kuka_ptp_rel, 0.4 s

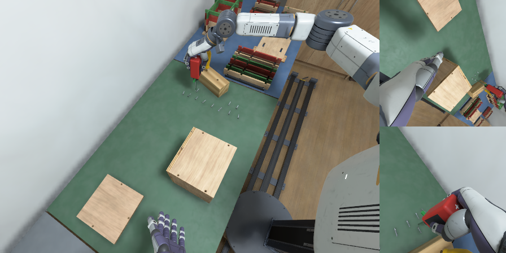R joints 73 57 -76 74 87 -49 -10, 668 -369 186, 1 1 -100, 91 41 1, 34, tips 24 24 124, 21 75 125, 4 71 125, -12 67 121, -28 69 109. L joints 27 81 -34 133 93 -44 130, 432 169 289, 19 -97 -15, -36 -21 91, 28, tips 55 -104 75, 27 -140 101, 5 -153 102, -18 -144 98, -40 -123 85. Torso joints 798. Base. Camera 376 175 773, 26 -40 -88, -87 -49 -3

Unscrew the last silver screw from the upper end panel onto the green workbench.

R: PTP_REL {A1 2.67, A2 -0.64, A3 0.58, A4 3.12, A5 -2.46, A6 -3.34, A7 4.94}
R: GRIP(19.9)
L: PTP_REL {A1 0.12, A2 -0.16, A3 -0.01, A4 0.05, A5 -0.21, A6 -0.18, A7 0.24}
L: GRIP(28.3)
